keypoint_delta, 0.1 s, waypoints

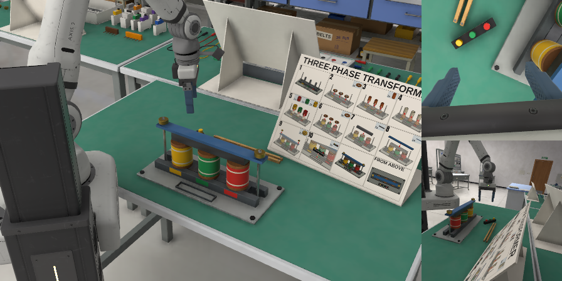R -56 651 1271, 6 100 -1, -6 0 -100, 87. Base. Camera 1620, 0 52 85, 100 0 0

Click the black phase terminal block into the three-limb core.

R526574529462499519549500498 B500500500
